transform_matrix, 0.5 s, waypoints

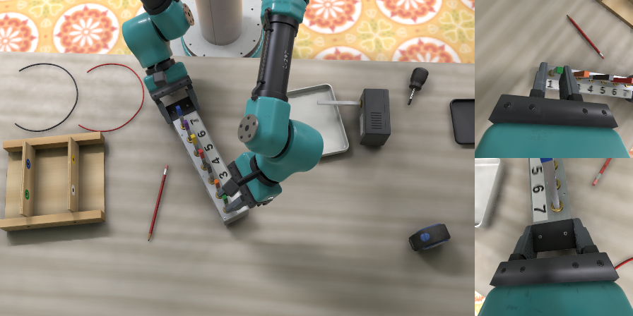R 672 -74 28, 76 34 -56, 41 -91 0, 60. L 908 34 115, 30 -64 -70, -91 -42 0, 24. Camera 1185 68 1140, -33 -2 -94, 5 100 -3
right matrix: 0.508 0.413 0.756 0.672 0.230 -0.911 0.343 -0.074 0.830 -0.001 -0.558 0.028; gripper: 0.060
left matrix: 0.290 -0.909 0.299 0.908 -0.642 -0.416 -0.644 0.034 0.710 -0.005 -0.705 0.115; gripper: 0.024

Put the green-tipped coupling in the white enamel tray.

right matrix: 0.538 0.420 0.731 0.672 0.251 -0.907 0.338 -0.074 0.805 0.002 -0.593 0.024; gripper: 0.050
left matrix: 0.290 -0.909 0.299 0.906 -0.642 -0.417 -0.644 0.033 0.710 -0.005 -0.704 0.115; gripper: 0.001
